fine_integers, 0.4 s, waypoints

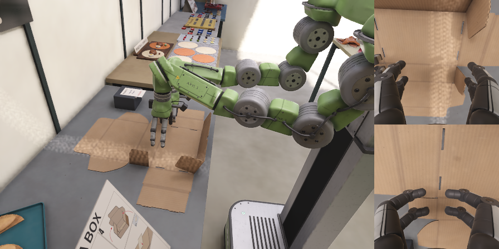R 593 -183 43, 0 2 -100, 0 100 2, 33, tips 18 -27 135, 18 23 127, -18 23 127, -18 -22 127. L 599 22 119, 0 -1 -100, 5 100 -1, 125, tips 18 70 147, 18 -70 146, -18 -70 147, -18 71 146. Base. Camera 471 764 697, 4 -81 -58, -99 -9 7
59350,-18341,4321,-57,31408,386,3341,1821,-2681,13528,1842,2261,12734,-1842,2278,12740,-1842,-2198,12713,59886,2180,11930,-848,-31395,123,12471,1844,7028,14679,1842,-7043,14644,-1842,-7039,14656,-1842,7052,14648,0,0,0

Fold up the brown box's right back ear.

60363,-19575,4097,212,31369,580,4685,1821,-3088,13118,1842,3141,13075,-1842,3109,13089,-1842,-3110,13069,59152,1626,10977,-837,-31378,122,12465,1844,7061,14671,1842,-7034,14652,-1842,-7029,14664,-1842,7043,14656,4,-2,0
